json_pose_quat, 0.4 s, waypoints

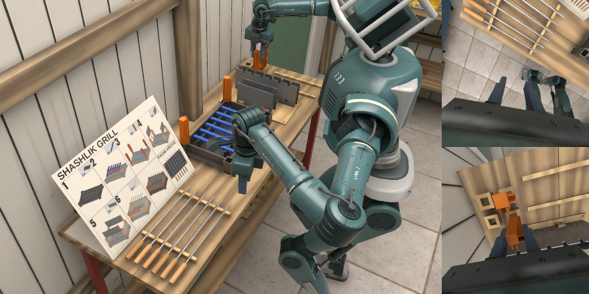R 453 -463 131, -1 0 -100, -97 25 1, 30. L 313 362 222, 0 0 -100, 2 -100 0, 37. Base. Camera 161 1125 1041, 20 -72 -67, -96 -28 0
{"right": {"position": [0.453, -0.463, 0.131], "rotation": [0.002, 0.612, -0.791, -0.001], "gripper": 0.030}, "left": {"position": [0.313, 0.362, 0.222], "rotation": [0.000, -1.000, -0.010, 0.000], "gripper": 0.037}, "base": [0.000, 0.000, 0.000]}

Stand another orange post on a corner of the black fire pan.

{"right": {"position": [0.450, -0.454, 0.220], "rotation": [-0.001, 0.606, -0.796, 0.000], "gripper": 0.000}, "left": {"position": [0.312, 0.362, 0.222]}}
